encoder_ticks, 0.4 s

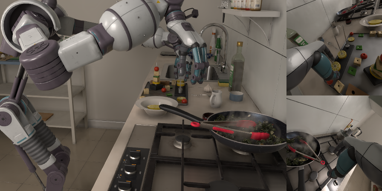R joints 75 74 -32 102 43 -115 80, 627 -655 269, -3 -1 -100, 25 -97 1, 76, tips 21 10 153, 30 106 155, 5 106 155. L joints 97 36 -78 78 100 -58 -22, 819 74 61, -15 -9 -98, -51 86 0, 32, tips 21 -22 153, 22 -94 155, 9 -55 88. Torso joints 490. Base. Camera 355 -1470 480, 14 94 -32, 99 -15 0
2900,2886,1689,3211,2541,738,2954,76,21,10,153,30,106,155,5,106,155,3150,2457,1155,2930,3190,1383,1802,32,21,-22,153,22,-94,155,9,-55,88,490,0,0,2048

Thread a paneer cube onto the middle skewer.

2900,2886,1690,3211,2541,738,2954,76,22,10,153,30,107,155,5,106,155,3213,2465,1166,2951,3211,1333,1837,32,21,-22,153,22,-94,155,9,-54,92,489,0,0,2048
